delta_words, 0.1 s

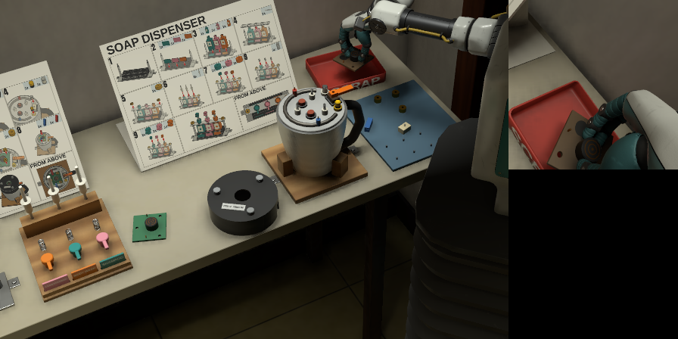R 154 1269 1682, -1 100 -2, -68 0 73, 20, tips 15 29 124, 23 64 125, 6 64 125, -10 43 56, -22 42 51. Base. Camera 2150, -5 70 71, 100 7 0

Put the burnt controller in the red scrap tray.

R right 3 down 16 away 13 tipaway 1 cw 3 tipright 1 close 15t502519494i499491497m500490496r500500500l500500500 B500500500
